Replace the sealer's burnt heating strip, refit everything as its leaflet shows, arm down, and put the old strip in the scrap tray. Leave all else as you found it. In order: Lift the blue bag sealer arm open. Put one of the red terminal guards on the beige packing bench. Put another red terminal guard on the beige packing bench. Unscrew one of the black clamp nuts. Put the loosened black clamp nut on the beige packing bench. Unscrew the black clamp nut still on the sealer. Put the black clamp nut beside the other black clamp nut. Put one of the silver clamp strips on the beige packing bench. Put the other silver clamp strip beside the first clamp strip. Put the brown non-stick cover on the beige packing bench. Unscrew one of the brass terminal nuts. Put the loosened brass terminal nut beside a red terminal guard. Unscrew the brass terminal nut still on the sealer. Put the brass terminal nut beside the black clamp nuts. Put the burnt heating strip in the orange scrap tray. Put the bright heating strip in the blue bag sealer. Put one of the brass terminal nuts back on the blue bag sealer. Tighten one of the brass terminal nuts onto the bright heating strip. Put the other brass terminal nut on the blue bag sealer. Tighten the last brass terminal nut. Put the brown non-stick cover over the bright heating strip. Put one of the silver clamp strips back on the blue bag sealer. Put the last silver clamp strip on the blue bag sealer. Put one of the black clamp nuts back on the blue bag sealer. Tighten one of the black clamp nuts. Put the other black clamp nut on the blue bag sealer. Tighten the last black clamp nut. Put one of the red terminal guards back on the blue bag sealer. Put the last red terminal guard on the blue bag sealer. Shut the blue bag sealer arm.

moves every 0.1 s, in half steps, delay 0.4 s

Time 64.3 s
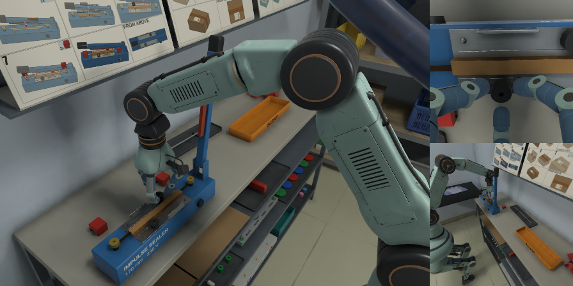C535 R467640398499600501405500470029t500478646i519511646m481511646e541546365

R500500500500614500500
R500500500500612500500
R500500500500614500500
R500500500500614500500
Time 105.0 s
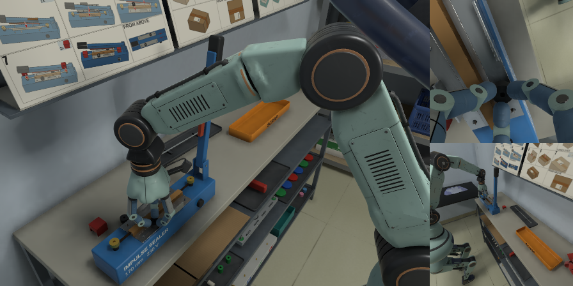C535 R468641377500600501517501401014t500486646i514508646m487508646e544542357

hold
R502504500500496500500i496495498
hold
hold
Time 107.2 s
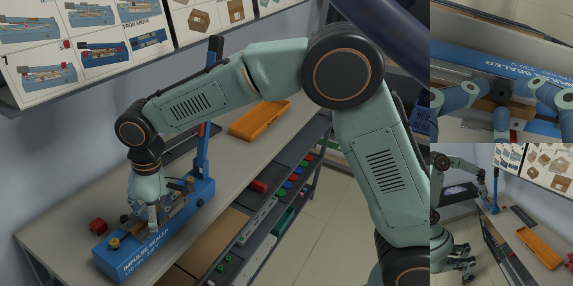C535 R468640376499600500418500443028t500478646i519511646m481511647e545542357

R500500500500614500500
R500500500500616500500
R500500500500616500500
R500500500500614500500
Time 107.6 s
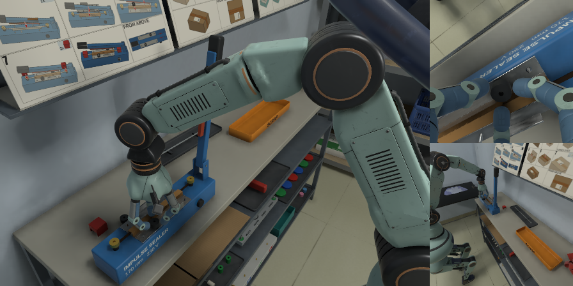C535 R468640376499600500403499526028t500478646i519511646m481511647e545542357

R500500500500616500500
R500500500502616500500
R500500500502614500500
R500500500500614500500
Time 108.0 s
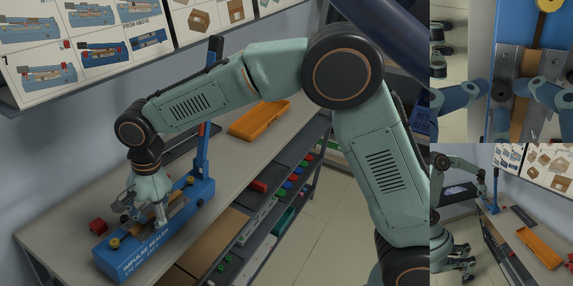C535 R468640376500600500457500590028t500478646i519511646m481511647e545542357

R500500500500616502500
R500500500502616500500
R500500500502616500500
R500500500500606500500
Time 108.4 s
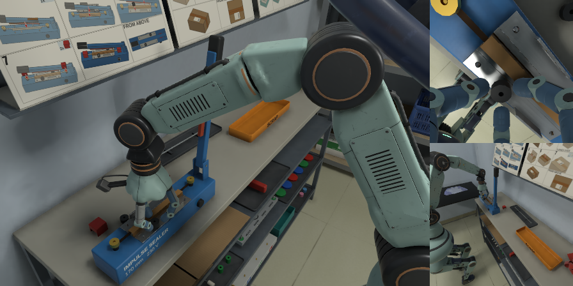C535 R468640376500600501541499591028t500478646i519511646m481511647e544542357

R500500500500566500500
R500500500500524500500
hold
hold
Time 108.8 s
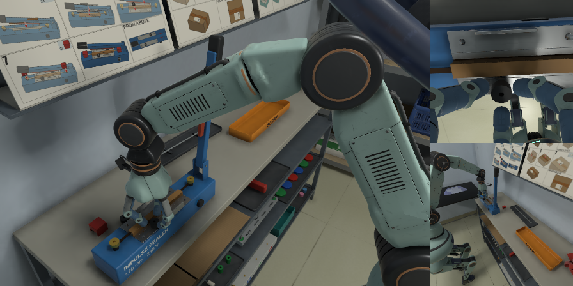C535 R468640376500600501596500528028t500478646i519511646m481511647e544542357

R500504500t500504500i496497500m504497500
R500508500
Rt500504500m505497500
Rt500504500i496498500m504498500
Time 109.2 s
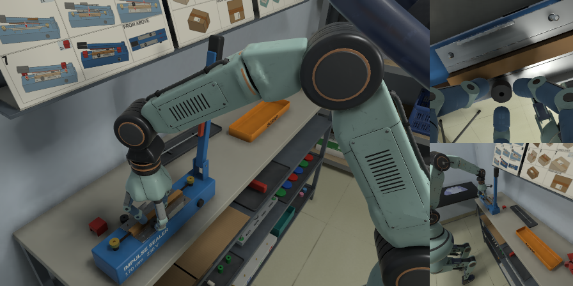C535 R468640376500600501600500508028t500478646i519511646m481511647e544542357

Rt500504501m501500500
R500502500500492500500t500503499i494497497m506497497
R500502500500454500500t500508495i488493492m513492492
R500502500500414500500t500512492i482490488m519489488
R500500500500394500500i483490490
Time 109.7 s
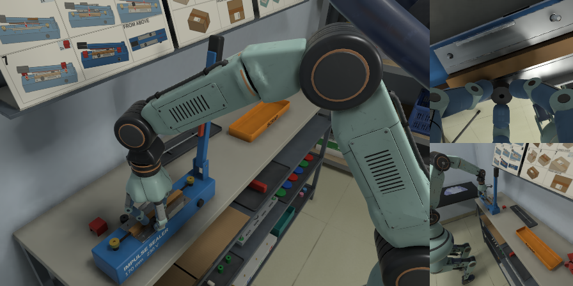C535 R468641376500600501600500509020t500482646i515509647m485509647e544542357

R500500500500390500500t500512494m519492489
R500502500500390500500t500505498i491494495m513495494
R498504500500390500500
R498504500498392498500t500504498i489494494m513495493
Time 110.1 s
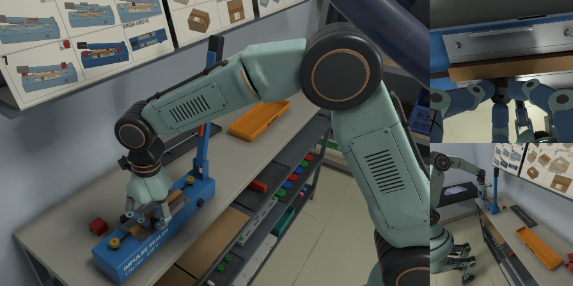C535 R468641376500600501591500541016t500484645i513508645m485507646e544542357

R498506500498392498500
R498506500500390500500t500506498i487493493m515494492
R500504498500392500500t500507497i486492492m516494491
R500506498500392500500
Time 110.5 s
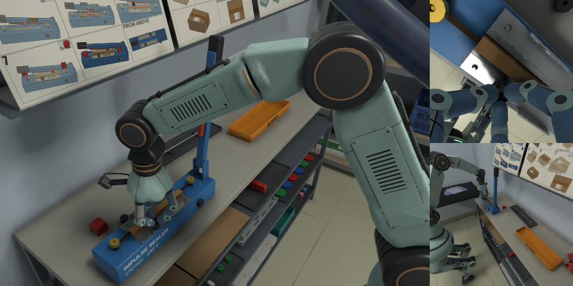C535 R468641376499600501532499595009t500488643i511506644m488505645e545542357

R500506500498390500500
R500506500498392498500
R500506500500392498500
R500506500500392500500
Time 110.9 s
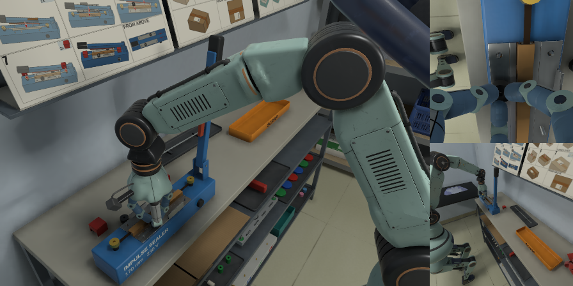C535 R468640376499600501453499588009t500488643i511506645m488505645e545542357

R500506500500390500500
R500506500500390498500
R500506500500392498500
R500506500500392500500
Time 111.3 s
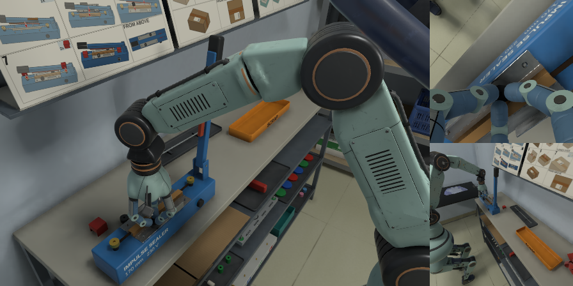C535 R468640376499600500403499525009t500488644i511506645m488505645e544542357

R500506500500390500500
R500506500500390498500
R500506500500398498500
R500506500500436500500
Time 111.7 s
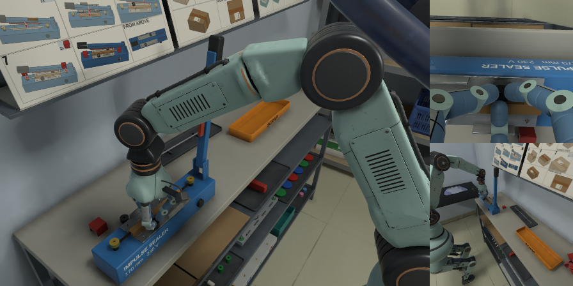C535 R468640376500600500416500446009t500488644i511506645m488505645e544542357

hold
hold
hold
Rt500506497i487493492m514494492
